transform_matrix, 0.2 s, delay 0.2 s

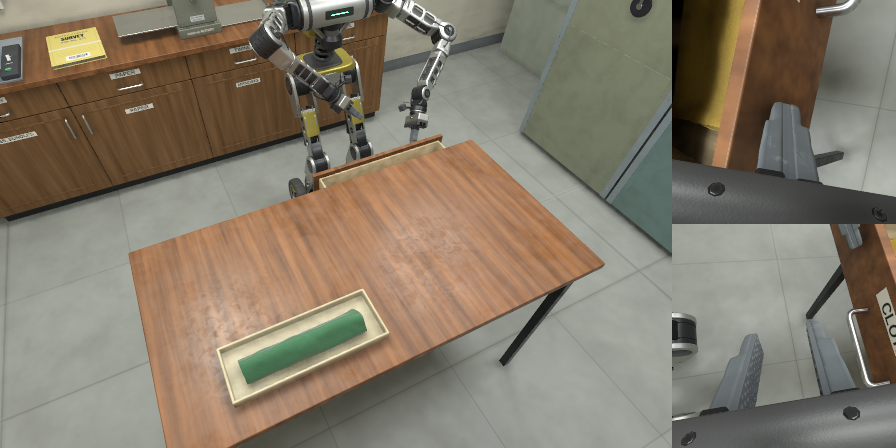R 332 -23 838, 23 67 -70, 95 0 31, 36. L 490 155 741, 58 -44 -68, -76 -1 -65, 0. Base. Camera 1594 -711 1845, -59 28 -76, 42 91 1
right matrix: -0.212 0.951 0.227 0.332 0.740 0.004 0.673 -0.023 0.638 0.310 -0.704 0.838; gripper: 0.036
left matrix: -0.281 -0.761 0.584 0.490 -0.897 -0.007 -0.441 0.155 0.340 -0.648 -0.681 0.741; gripper: 0.000
base: 0.000 0.000 0.000

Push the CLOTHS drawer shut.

right matrix: -0.211 0.951 0.227 0.333 0.740 0.004 0.673 -0.023 0.639 0.310 -0.704 0.838
left matrix: -0.332 -0.690 0.643 0.537 -0.887 -0.003 -0.462 0.156 0.320 -0.723 -0.612 0.737
